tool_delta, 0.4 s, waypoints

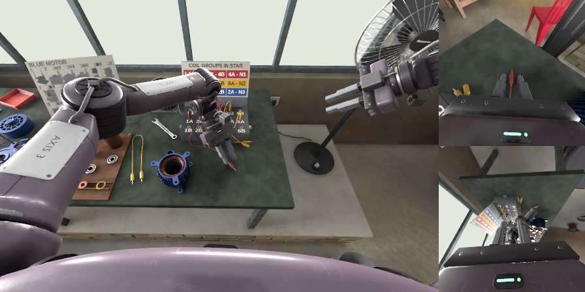R 299 333 371, -60 74 30, -13 28 -95, 24. L 34 550 334, 42 70 -57, -81 0 -59, 23. Base. Head 2 55. Camera 588, 0 82 58, 100 0 0

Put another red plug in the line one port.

R500500500 L490500521500499500500 B500500500 E500500
